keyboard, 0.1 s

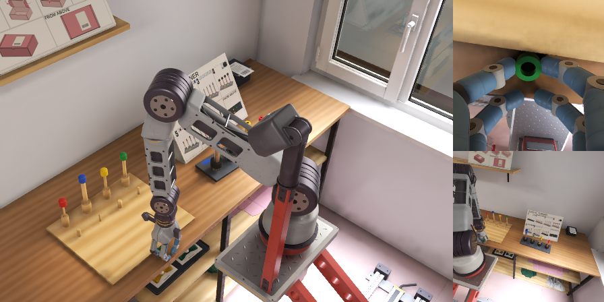R -113 1410 1112, 0 100 0, 49 0 87, 20, tips 18 -18 146, 18 18 146, -18 13 145, -18 -13 145. Base. Camera 1425, 4 65 76, 100 -6 0

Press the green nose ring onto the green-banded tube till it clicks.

> x16 thumb 0 2 -1 index 0 -2 -1 middle 0 -3 -1 ring 0 2 -1
